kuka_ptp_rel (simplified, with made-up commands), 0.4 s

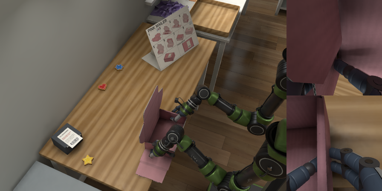R joints -3 -1 117 40 -84 83, 561 -127 818, 58 2 -81, 7 -100 2, 3, tips 0 -22 142, 12 -1 144, -12 -1 144. L joints -14 7 110 -28 -95 -77, 583 118 803, 45 -31 -84, 12 95 -28, 0, tips 0 7 144, 12 -8 147, -12 -6 145. Torso joints 516. Base. Camera 291 892 2156, 27 -61 -75, -91 -41 0

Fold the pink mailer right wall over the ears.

R: PTP_REL {A1 -4.78, A2 0.60, A3 0.05, A4 -10.08, A5 -0.81, A6 1.32}
R: GRIP(0.0)
L: GRIP(0.2)
